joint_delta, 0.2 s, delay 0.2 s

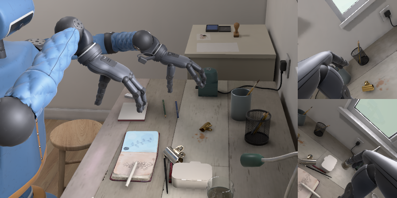R joints 122 32 -73 117 -102 103 -100, 514 -100 278, 0 0 -100, 100 0 0, 96, tips 17 -13 122, 29 106 124, 6 107 125, -18 107 121. L joints 92 55 -66 113 46 -75 56, 654 258 170, 26 0 -97, -97 0 -26, 96, tips 17 13 122, 29 -102 125, 6 -107 124, -18 -107 121. Torso joints 192. Camera 770 -960 708, -18 88 -43, 98 18 -5

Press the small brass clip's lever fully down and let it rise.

done
